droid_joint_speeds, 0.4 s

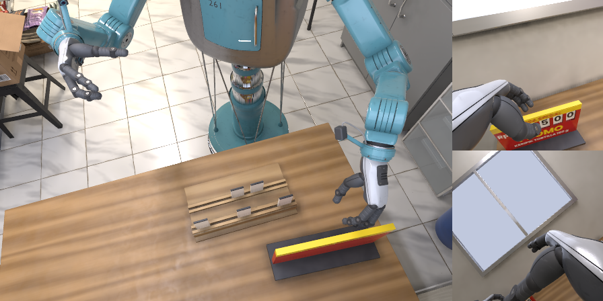R joints 49 20 -10 100 82 -57 52, 551 -85 485, -8 100 -6, 99 9 14, 96, tips 15 -12 123, 21 106 124, 4 106 125. L joints 34 48 -5 94 39 -72 58, 584 448 253, 35 -35 -87, -74 -67 -3, 35, tips 15 -22 124, 24 -71 125, 6 -72 125. Torso joints 361. Base. Camera 849 326 940, -41 -23 -88, -37 93 -8

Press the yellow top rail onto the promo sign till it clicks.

[0.00, 0.00, 0.00, 0.00, 0.00, 0.00, 0.00, 0.00, 0.000, 0.000, 0.000, 0.000, 0.000, 0.000, 0.000, 0.000, 0.000, -0.37, 0.21, 0.33, 0.33, 0.20, -0.08, 0.06, 0.64, 0.000, 0.000, 0.000, 0.000, 0.000, 0.000, 0.000, 0.000, 0.000, 0.000, 0.000, 0.000, 0.000]
